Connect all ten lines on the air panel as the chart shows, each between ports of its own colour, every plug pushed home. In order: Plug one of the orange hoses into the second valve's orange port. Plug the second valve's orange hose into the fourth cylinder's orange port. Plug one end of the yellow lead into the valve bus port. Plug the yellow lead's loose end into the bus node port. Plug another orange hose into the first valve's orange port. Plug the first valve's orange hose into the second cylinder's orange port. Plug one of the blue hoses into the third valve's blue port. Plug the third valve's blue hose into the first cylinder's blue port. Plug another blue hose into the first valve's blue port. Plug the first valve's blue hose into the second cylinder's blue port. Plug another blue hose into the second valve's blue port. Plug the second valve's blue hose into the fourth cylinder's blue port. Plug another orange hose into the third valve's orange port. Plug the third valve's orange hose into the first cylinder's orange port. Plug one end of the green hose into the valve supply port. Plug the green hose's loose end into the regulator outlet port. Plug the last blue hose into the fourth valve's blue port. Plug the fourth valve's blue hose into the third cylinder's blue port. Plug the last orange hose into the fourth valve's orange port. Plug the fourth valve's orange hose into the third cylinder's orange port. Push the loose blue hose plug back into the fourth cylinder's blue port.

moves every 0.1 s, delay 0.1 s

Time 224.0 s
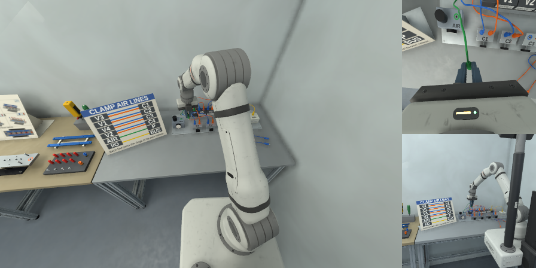C550 R479638407496599512596501528011e513534324

R484477525519496506500
R482488529519496506500
R481500530518496506500
R481513530518496507500
R483522528519496507500
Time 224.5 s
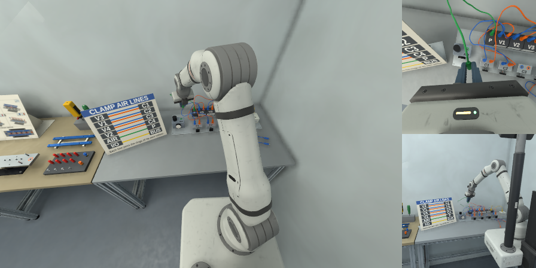C550 R471629419485590540594500535011e513532321

R486529524519496507500
R488535520518496507500
R492541516515495506500
R495544511511495505500
R497541507506496504500
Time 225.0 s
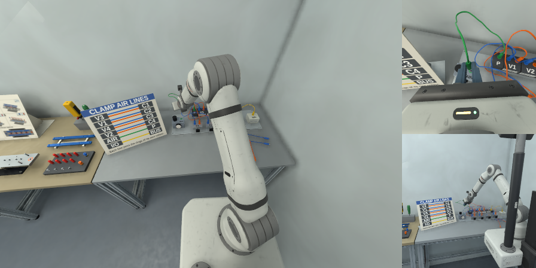C550 R463645432470569566591499542011e509541331

R499535505503497503500
R500528503
R500522502
R500512501
hold
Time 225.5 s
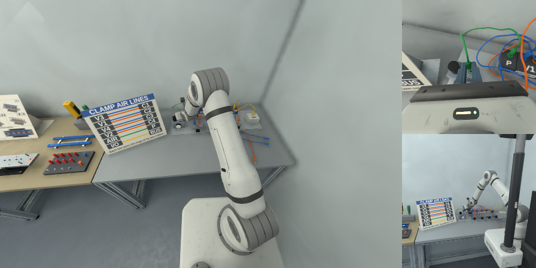C550 R462662435464563569589500547011e506552341

hold
hold
hold
R500500500
hold
